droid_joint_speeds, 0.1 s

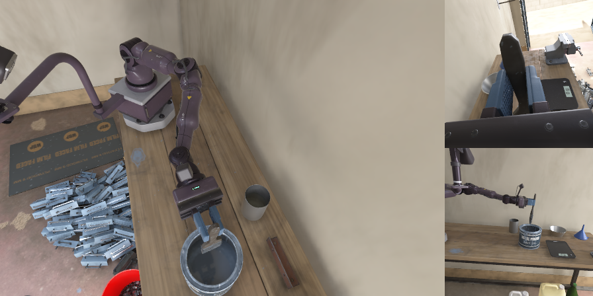R joints 11 77 -72 60 -11 -29 -102, 560 -465 329, 77 -64 -5, -64 -77 0, 21. Camera 619 -608 800, -22 57 -79, 90 43 6

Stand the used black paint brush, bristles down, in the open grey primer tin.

[-0.07, 0.14, -0.05, 0.12, 0.25, -0.09, -0.11, 0.86]
